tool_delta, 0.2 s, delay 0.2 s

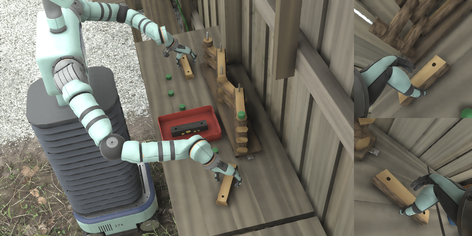R 38 1333 954, 0 100 0, 95 0 -31, 59, tips 13 3 105, 20 75 106, 5 74 106. L -103 1333 1654, -1 100 0, -98 -1 -21, 57, tips 13 -5 104, 20 -75 106, 5 -74 105. Base. Camera 1372, -8 72 69, 99 11 0

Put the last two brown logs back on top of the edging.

R501500519500500499487t500506500i500494500m500492500 L500500520501500500486t500492500i500507500m500508500 B500500500
